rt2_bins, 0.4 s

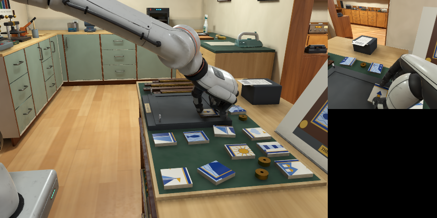R 668 201 53, 0 50 -86, 100 2 1, 18, tips 23 39 177, 21 94 178, 9 64 89, -15 61 79, -31 59 72. Base. Camera 421 -563 346, 12 93 -36, 99 -13 1

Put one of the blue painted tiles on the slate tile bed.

0 128 128 128 128 128 128 213 126 109 132 125 146 132 128 127 136 128 127 135 129 126 133 128 128 128
